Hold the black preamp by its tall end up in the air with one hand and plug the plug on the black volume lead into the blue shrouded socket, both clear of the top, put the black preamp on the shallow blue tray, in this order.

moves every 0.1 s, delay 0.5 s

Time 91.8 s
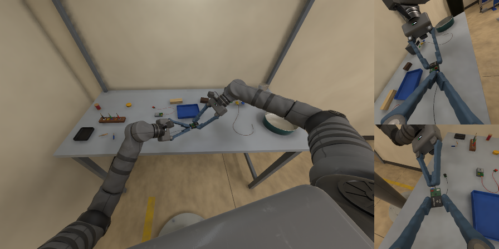C547 R513626363430568476457488590029e615577317 L503625357577544546511562422000e422633258

L500500500500500500522
hold
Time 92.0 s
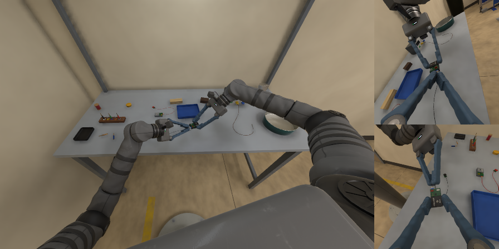C547 R513626363430568476457488590029e615577317 L502625357577544546511562422000e421633258

hold
hold
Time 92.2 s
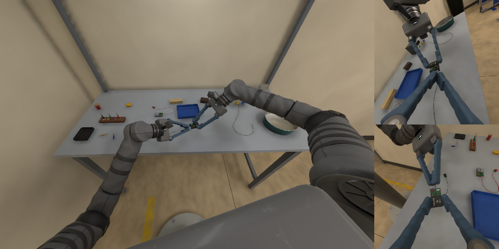C547 R513626363430568476457488590029e615577317 L502625357577544546511562422000e421633258

hold
hold
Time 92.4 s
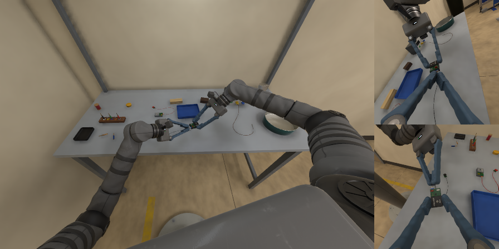C547 R513626363430568476457488590029e615577317 L502625357577544546511562422000e421633258

hold
hold
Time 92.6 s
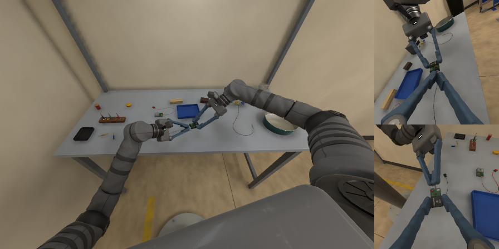C547 R513626363430568476457488590029e615577317 L502625357577544546511562422000e421633258

hold
hold
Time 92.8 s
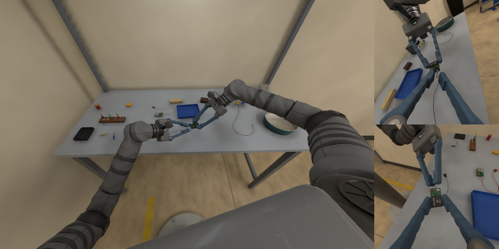C547 R513626363430568476457488590029e615577317 L502625357577544546511562422022e421633258

L492494496
L483488491499500500500
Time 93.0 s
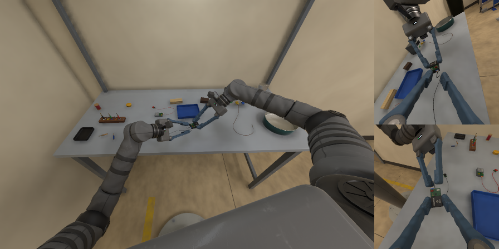C547 R513626363430568476457488590029e615577317 L502625357577544546511562422022e421633258

L471482486495498500500
R499500502 L464479482490495499538e474493497
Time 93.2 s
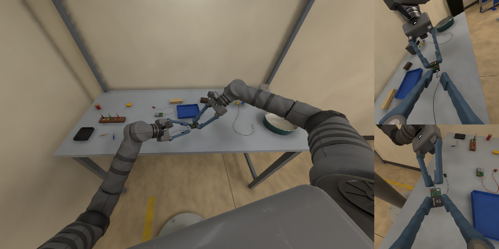C547 R513626363430568476457488590029e615577317 L502625357577544546511562422022e421633258

R496501513500502497500 L462480480483493499500e473491500
R493502526500505495500 L462483480478491498500e474488505
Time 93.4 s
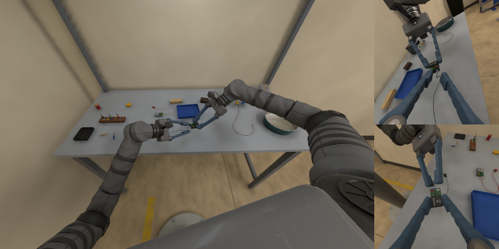C547 R513626363430568476457488590029e615577317 L502625357577544546511562422022e421633258

R489503542500508491500 L463486481475490498500e474485509
R486505553500510489500 L465488483474489498500e475483510
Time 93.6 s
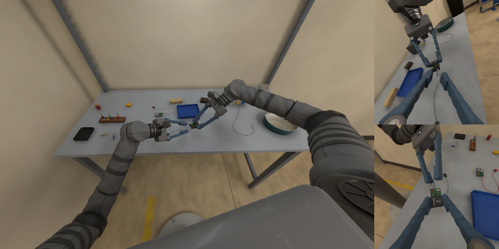C547 R513626363430568476457488590029e615577317 L497622355577545546512561421022e417632257

R484505560500511487500 L472490485478491499500e479485510
R484506563500511487500 L479492489483493499500
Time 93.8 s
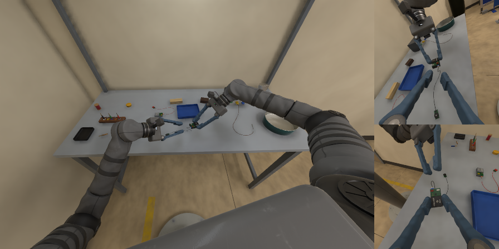C547 R513626364431568476458488590029e614577318 L491618351575548545516554417022e413631257

R484510563500512486500 L488495493490496500500
R485514559500511487500
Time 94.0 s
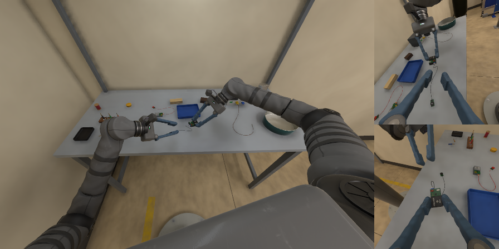C547 R511626370433571479461490591029e610576321 L484616348573553543521542412046e408629258

R487517548501510489500 L498500499498500500500
R491516535501507492500
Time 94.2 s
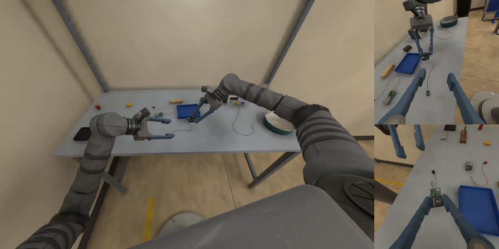C547 R509627380436575482466494594029e602575327 L479614346571558539527529408060e404626259

R495512521501505495500
hold
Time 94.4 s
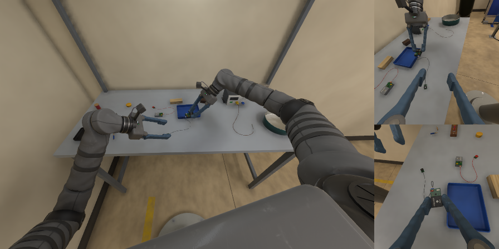C547 R506628391441579485471497596029e592573332 L476613344570561537530522407060e402624260

hold
hold
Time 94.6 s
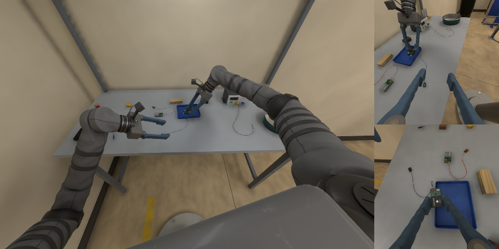C547 R504631400446583487476499597029e582572336 L476612344570562537531521407060e402624261

hold
R502506503
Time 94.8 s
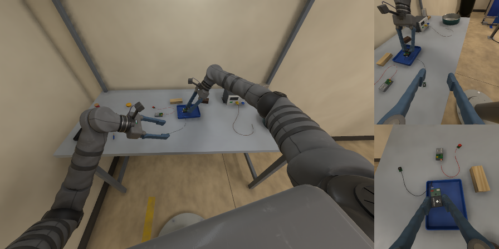C547 R503634404448585489479500598029e576572338 L476613344570562536530520407060e402624261

R504512506
R506516510
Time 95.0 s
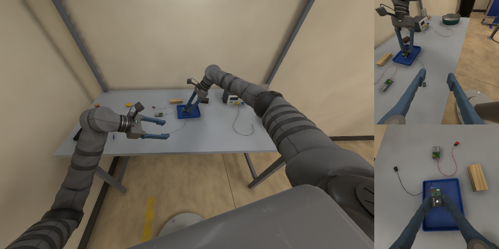C547 R503634405449586490480500598029e575572338 L476613344570562536530520407060e402624261

R507515511
R506512509
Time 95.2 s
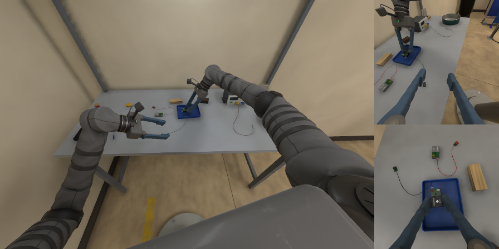C547 R503634405449586490480499598029e575572338 L476613344570562536530520407060e402624261

R503509505
hold
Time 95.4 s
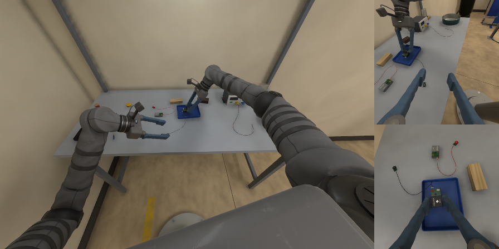C547 R503636406449586490480499598029e574573338 L476613344570562536530520407060e402624261

hold
hold
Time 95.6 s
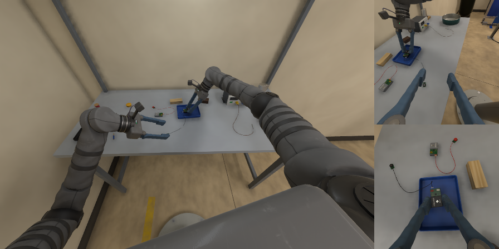C547 R504638408449585490480500598029e571574338 L476613344570562536530520407060e402624261

hold
R500500500
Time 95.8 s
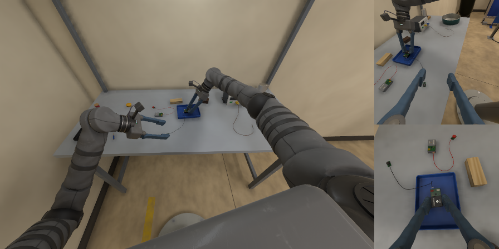C547 R505640409449585490480500598029e569574338 L476613344570562536530520407060e402624261

hold
hold
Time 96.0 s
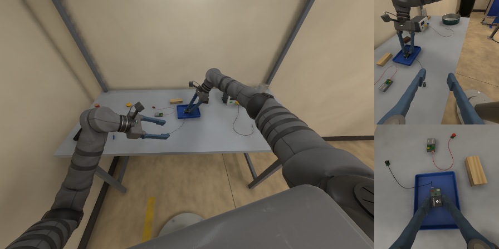C547 R505640409449585490481500598029e569574339 L476613344570562536530520407060e402624261

R500500500500500500510
hold
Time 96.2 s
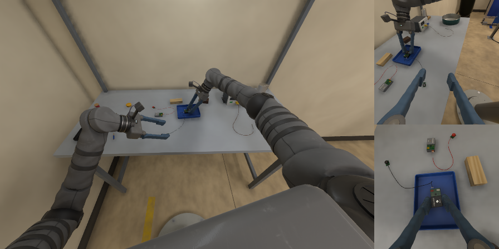C547 R505640409449586490481500598029e569574339 L476613344570562536530520407060e402624261

hold
hold
